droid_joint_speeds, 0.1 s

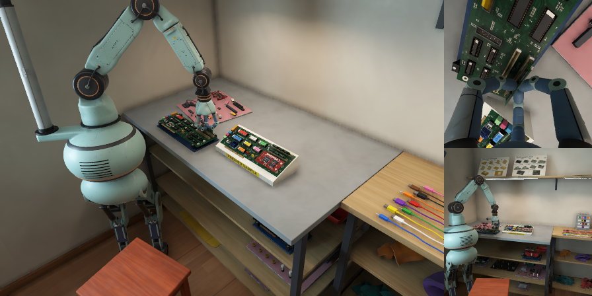R joints 86 39 115 17 27 -46, 1 -447 47, 0 1 -100, 58 -82 -1, 3, tips 0 -11 132, 7 5 132, -7 5 132. Torso joints 281. Base. Camera -1304 -469 805, 83 -2 -55, -7 -100 -6

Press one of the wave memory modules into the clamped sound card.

[-0.01, 0.03, 0.00, 0.02, -0.03, -0.01, 1.00, 0.000, 0.000, 0.000, 0.000, 0.000, 0.000, 0.000, 0.000, 0.000, 0.000, 0.000, 0.000, 0.00]
